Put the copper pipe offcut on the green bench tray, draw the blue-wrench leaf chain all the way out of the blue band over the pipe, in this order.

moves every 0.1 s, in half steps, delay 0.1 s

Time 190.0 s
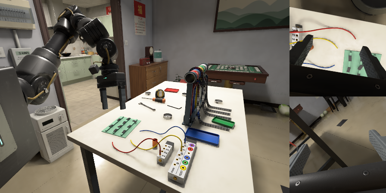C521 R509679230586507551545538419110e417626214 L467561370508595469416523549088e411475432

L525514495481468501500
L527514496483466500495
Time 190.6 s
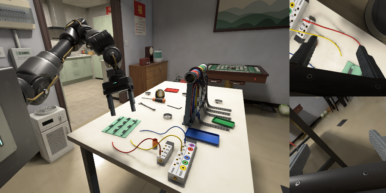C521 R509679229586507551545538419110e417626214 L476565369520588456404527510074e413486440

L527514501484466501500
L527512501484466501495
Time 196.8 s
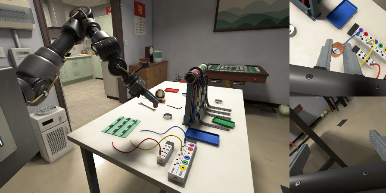C521 R509679229586507551545538419110e417626214 L509561391573568502504499400021e424475428

hold
hold
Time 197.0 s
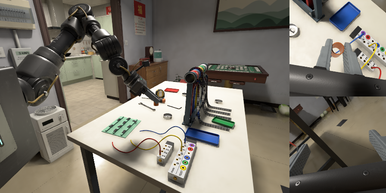C521 R509679230586507551545538419110e417626214 L510561391573568504505500400021e424475428

hold
hold
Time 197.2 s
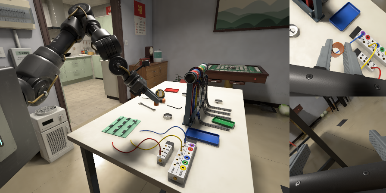C521 R509679230586507551545538419110e417626214 L510561391573568504505500400021e424475428

B503500498
B513500492
B527500482
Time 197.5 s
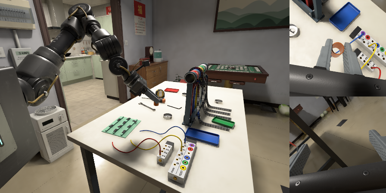C521 R509679229586507551545538419110e417626214 L510561391573568503504500400021e425475428

B541499473
R504510495 B551498466
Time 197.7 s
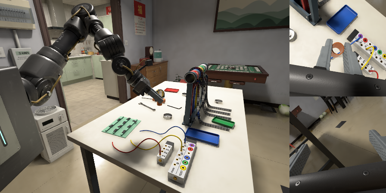C521 R513677226587507548542537417110e424626211 L519560388574568501501499400021e442474424

L511502480 B558498463
R505514489 B561498462
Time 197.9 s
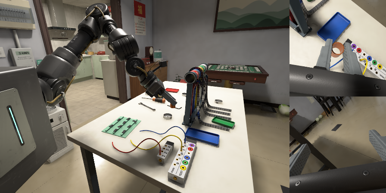C521 R519677220589507544539537416110e428625209 L531561383574568497497499400021e452473421

B562498461
B557498464
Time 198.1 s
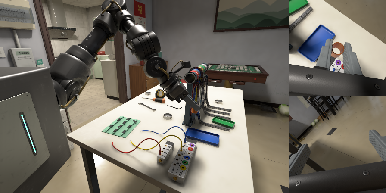C521 R527679209592507539534539414110e436625206 L550560368573568495491502400021e473474416

B550498469
B539499475
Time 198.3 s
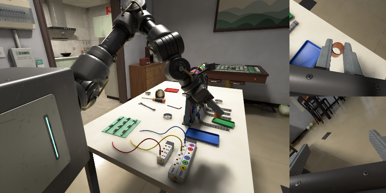C521 R535679202594507534529538412110e444625203 L567562362572568490486500401021e491475411

R498500497 B526499484
L495498506 B512500493
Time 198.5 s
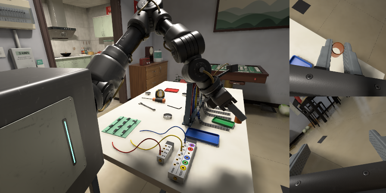C521 R540679195595507530526538411110e449625200 L578561352572568487482500402021e505475406

hold
R499496503
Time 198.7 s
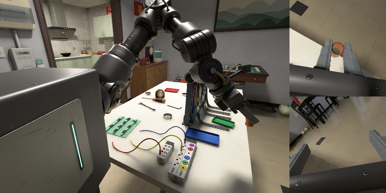C521 R542679193595507529524538411110e450625199 L582561349572568486481500402021e510475404

hold
hold
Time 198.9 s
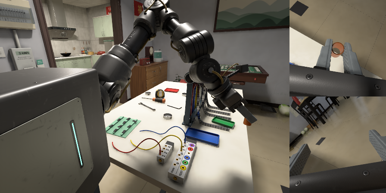C521 R542678193595507529525538411110e451625199 L581561351572568486481500402021e509475405

L500500500
hold
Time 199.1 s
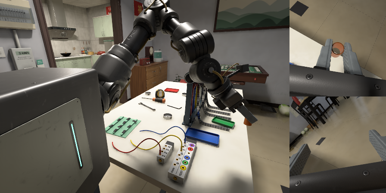C521 R542679193595507529525538411110e451626199 L581561350572568486481500402021e509475405

hold
hold
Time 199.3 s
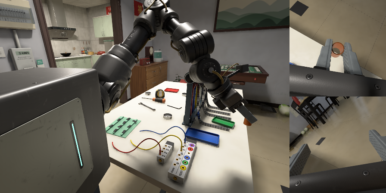C521 R542679193595507529525538411110e451625199 L581561350572568486481500402021e509475405

hold
hold
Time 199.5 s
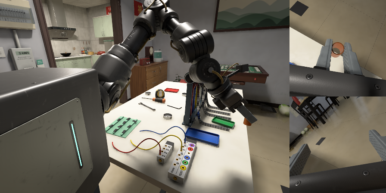C521 R542679193595507529525538411110e451626199 L581561350572568486481500402021e509475405

L505504521500490500500
L512508542500478500500
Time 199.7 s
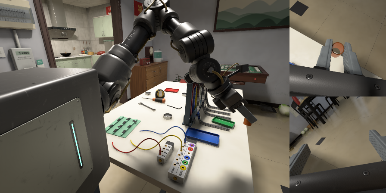C521 R542679193595507529525538411110e450626199 L582561352572568488483500401021e509475404

L518512561500470500500e511510502
L522514570502464499500e517514503
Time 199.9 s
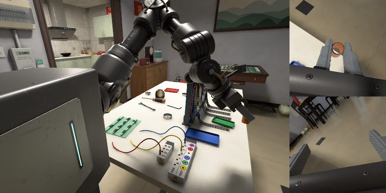C521 R542679193595507529525538411110e451625199 L583562358573568495494500400021e510476405

L524516576502462499500e517506493
L524514576502462499500e518506490
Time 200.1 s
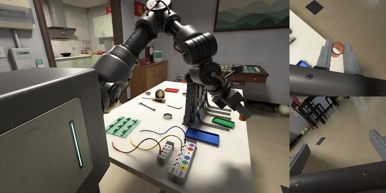C521 R542679193595507529525538411110e450626199 L586564366573568506507500400021e512477404

L521514576502462499500e520514498
L521516576500462500500
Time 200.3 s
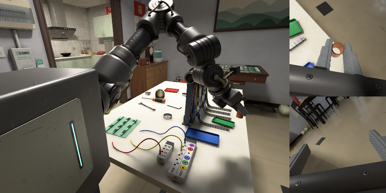C521 R542679193595507529525538411110e450626199 L588565374572568516521500402021e514479404

L522520577500462500500
L521520576502462499500
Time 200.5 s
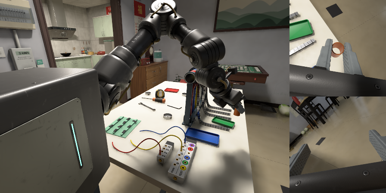C521 R542679193595507529525538411110e450626199 L590567380570568523531500405021e515479404

L518524575502462499500e531526496
L517526573502462499500e531536503
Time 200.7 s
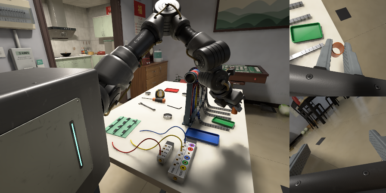C521 R542679193595507529525538411110e451625199 L592570390565568535547500412021e519482402

L515534577502462499500e533532494
L514536576501462497500
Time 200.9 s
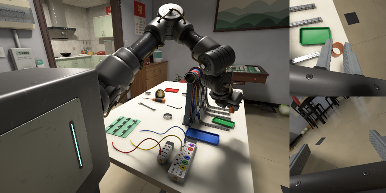C521 R542679193595507529525538411110e450626199 L594574398560567543558500419021e522485402

L512538570501462497500
L508540565500466500500
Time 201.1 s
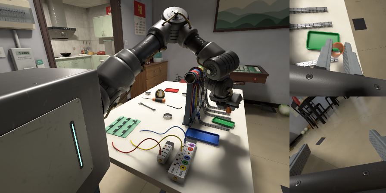C521 R542679193595507529525538411110e450626199 L595576404555567549567500425021e524487401

L506538554500472500500
L505528538500478500500
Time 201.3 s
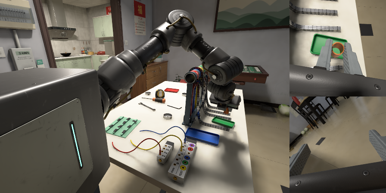C521 R542679193595507529525538411110e450626199 L596581411549567556575500434021e528490400

L501514519
hold
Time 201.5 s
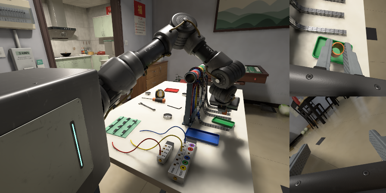C521 R542679193595507529525538411110e450626199 L596584414545567559580500440021e531493398

hold
hold
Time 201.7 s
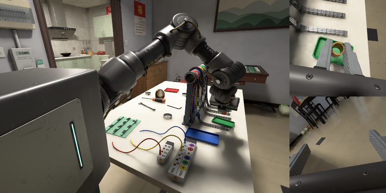C521 R542679193595507529525538411110e450626199 L596584414545567559580500440021e531493398

hold
hold
L502498499
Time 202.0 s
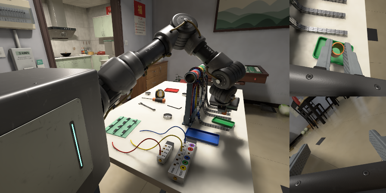C521 R542679193595507529525538411110e450626199 L596584414545567559580500440021e531493398

hold
hold
hold
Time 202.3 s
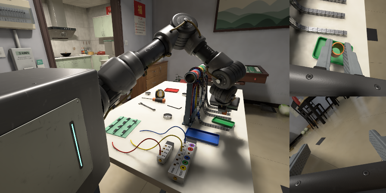C521 R542679193595507529525538411110e450626199 L596584414545567559580500440021e531493398

L504516502
L509532503
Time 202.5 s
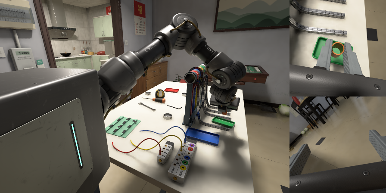C521 R542679193595507529525538411110e450626199 L596584414545567559580500440021e531493398

L512544506
L512546506
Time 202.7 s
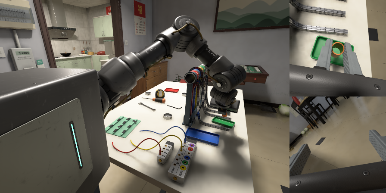C521 R542679193595507529525538411110e450626199 L598589415545567559580500440021e534497397

L508538504500498500500
L504530502
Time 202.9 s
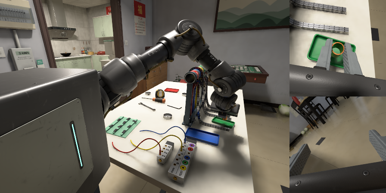C521 R542679193595507529525538411110e450626199 L599593415544567559580500440021e535498397

L503524501
L500522500
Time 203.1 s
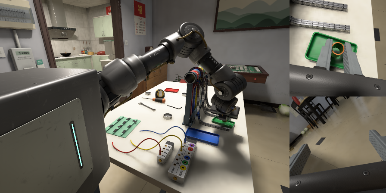C521 R542679193595507529525538411110e450626199 L599596416544567560580500441021e537501396

L499514498
hold
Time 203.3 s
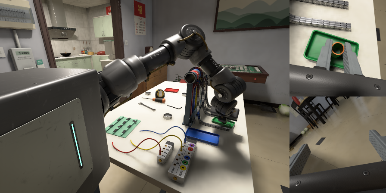C521 R542679193595507529525538411110e450626199 L599598416544567560580500440021e538502396

hold
hold
